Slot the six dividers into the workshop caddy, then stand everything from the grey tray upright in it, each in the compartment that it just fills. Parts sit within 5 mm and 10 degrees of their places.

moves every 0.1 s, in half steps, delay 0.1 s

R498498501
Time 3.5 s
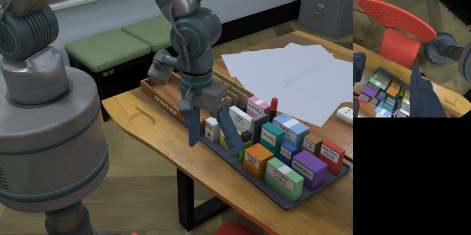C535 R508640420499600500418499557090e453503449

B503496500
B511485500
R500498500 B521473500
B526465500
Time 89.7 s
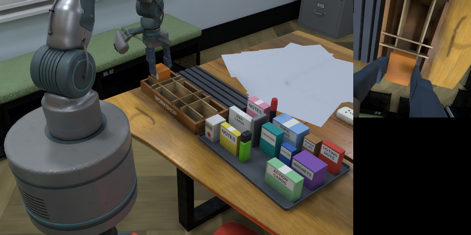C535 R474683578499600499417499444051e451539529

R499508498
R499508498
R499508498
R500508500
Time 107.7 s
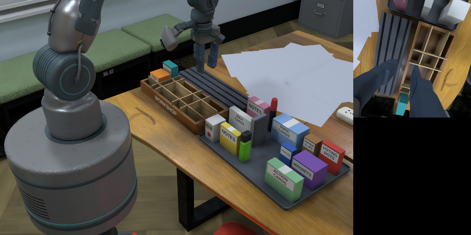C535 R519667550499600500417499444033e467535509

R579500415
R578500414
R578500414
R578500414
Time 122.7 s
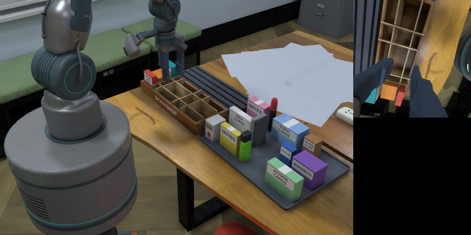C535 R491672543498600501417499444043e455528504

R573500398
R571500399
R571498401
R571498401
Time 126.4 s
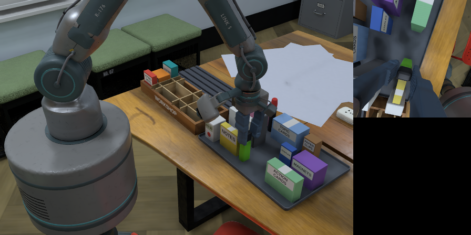C535 R543682473499600500417499444030e488540473

R497498499
hold
hold
R496496499
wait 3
R497480499
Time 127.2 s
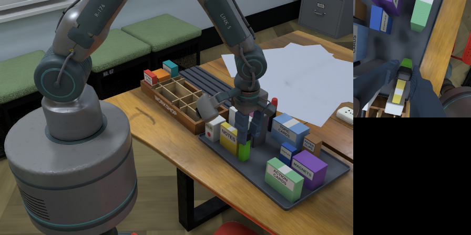C535 R543682473499600500417499444030e488540473

R497460499
R498426501
R495406504
R491400512
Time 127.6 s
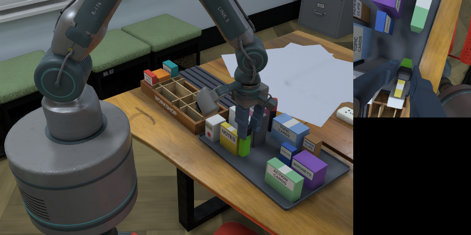C535 R543675473499600500417499444030e483537473

R485412522
R477430544500500500500
R469446564
R459464584
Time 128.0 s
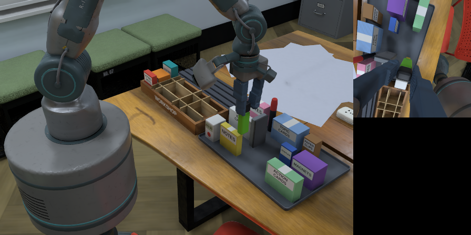C535 R541657477499600500417499444030e470529475

R453476595
R448490601
R446500601
R449508603
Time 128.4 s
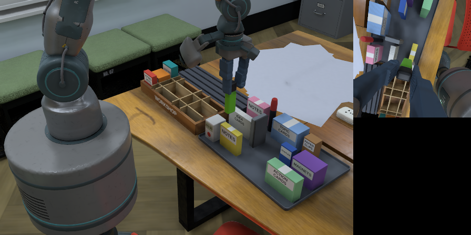C535 R532652496499600499417499444030e461526481

R449514603
R447514603
R447514603
R447514603
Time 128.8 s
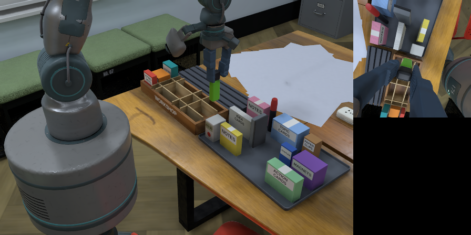C535 R521655519499600499417499444030e458525490

R449516603
R449514603
R449514603
R449514603
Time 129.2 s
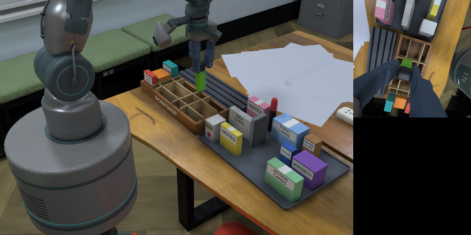C535 R512657537500600499417499444030e457527497

R450514604
R449516603
R451518602
R454520592
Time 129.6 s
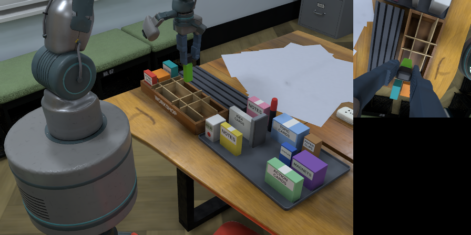C535 R501661560500600498417499444030e456531511

R460522580
R473524556
R484524533
R494514513
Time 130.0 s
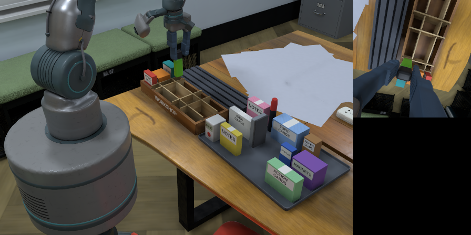C535 R494665574500600499417499444030e455534518

hold
R499498498
hold
hold
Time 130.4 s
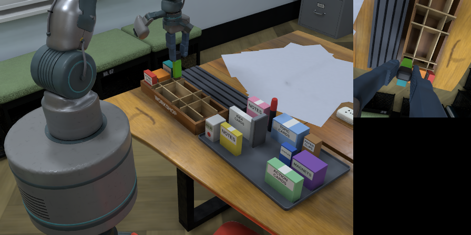C535 R493667576499600499417499444030e456535520

hold
hold
R501498497
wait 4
R500500500
R502502499
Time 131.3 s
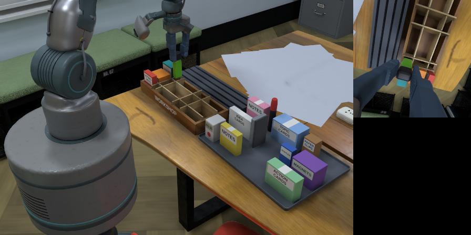C535 R493667576499600499417499444030e456535520

R501506497
R499508498
R497510497
R497510497
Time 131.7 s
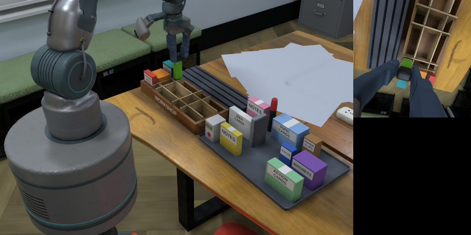C535 R494669576499600499417499444030e457536521

R497510497
R497510499
R499510498
R499510498
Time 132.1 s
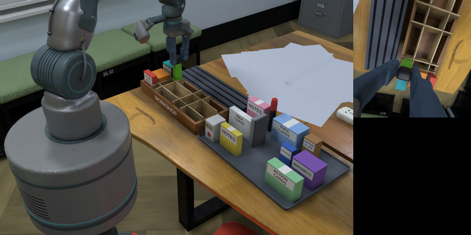C535 R493672576499600499417499444030e457537522

R499508498
R499508498
R499508498
R499510498
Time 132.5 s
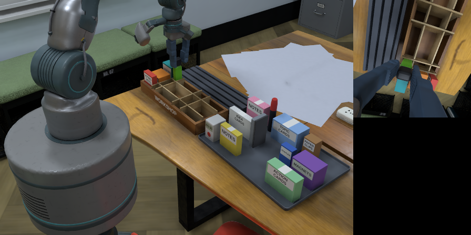C535 R493674576499600499417499444030e458538523

R499508498
R499508498
R499508498
R500510500
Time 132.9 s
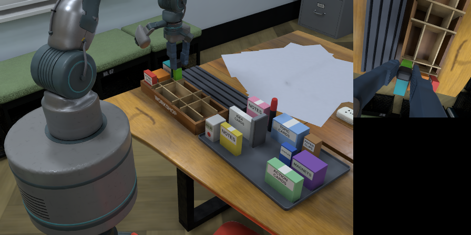C535 R494676575499600499417499444030e459539524

R498508501
R497508499
R499508496
R499508498
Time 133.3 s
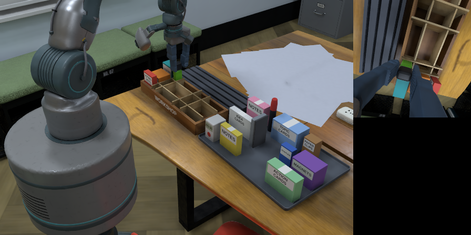C535 R493679576499600499417499444030e460540526

R500508500
R500508500
R499510498
R499508496
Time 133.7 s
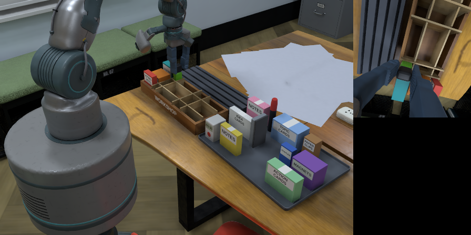C535 R494681576499600499417499444030e461541527

R497506497
hold
R499498498500500500500
hold
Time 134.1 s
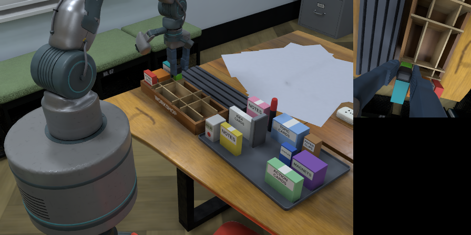C535 R493682575500600500417500444030e461541527

hold
hold
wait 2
R497498499500500500510
R497498499500500500506
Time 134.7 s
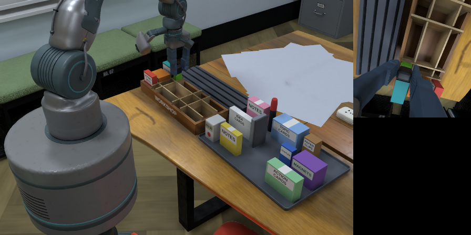C535 R494682575499600500417499444030e461541527

hold
hold
hold
hold
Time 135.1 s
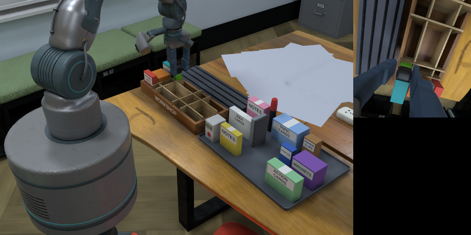C535 R493682575499600500417499444036e461542527

R499484498
R497470497
R497456497
R500454494
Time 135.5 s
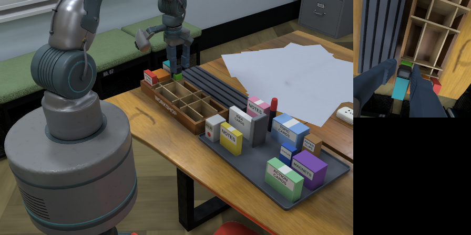C535 R493677575499600500417499444036e459539524

R511460483
R524474466
R542486439
R556494417500500500529
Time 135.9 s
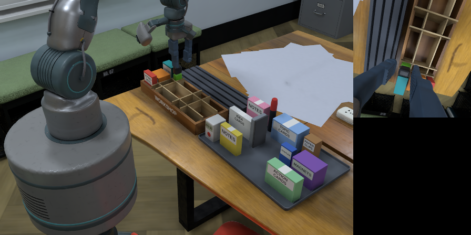C535 R496672571499600500417499444036e458536520

R564498404
R566500403
R566498403
R566498403
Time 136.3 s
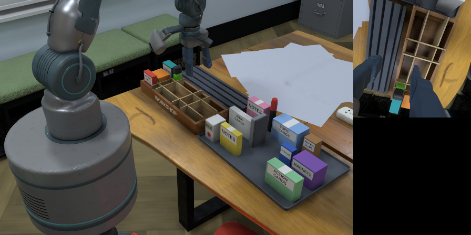C535 R509672552499600501417499444065e464534511

R565498401497500499500
R568500402
R568500402
R566500403
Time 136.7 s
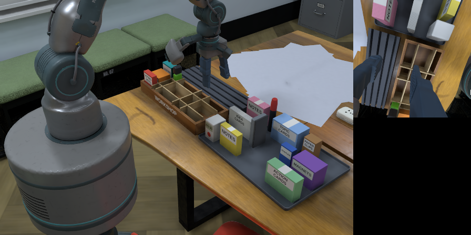C535 R525672530498600500417499444065e472534500

R566498403
R566498403
R566498403
R564500404
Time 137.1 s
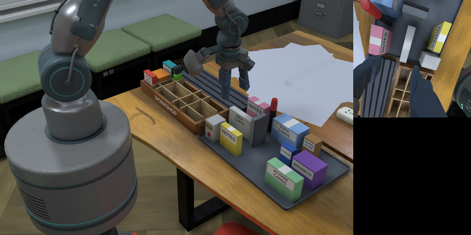C535 R537672513498600501417499444065e477535493

R566502403
R563504408
R547506428
R530506453
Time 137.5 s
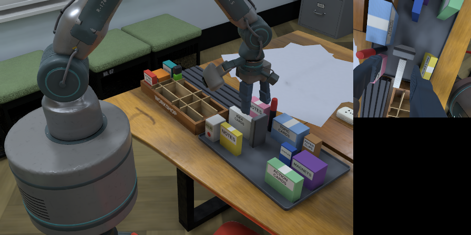C535 R550673495498600501417499444065e485539484

R514504478
R504500492
hold
hold
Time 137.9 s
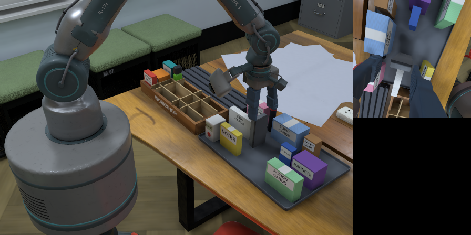C535 R553674490499600500417499444065e488541482

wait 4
R496496501
hold
hold
hold
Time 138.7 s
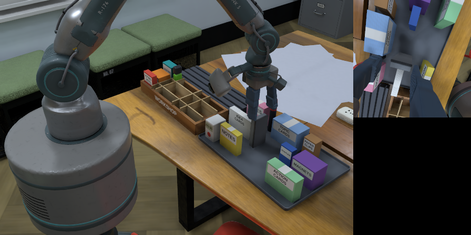C535 R553674491499600500417499444065e487540482

R497512499
R497526499
R500530500
R501524502
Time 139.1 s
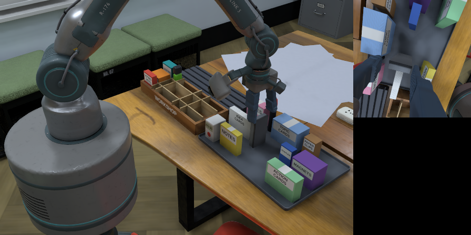C535 R553677491499600500417499444065e489542482

R501512502
hold
hold
R497496499500500500485
hold
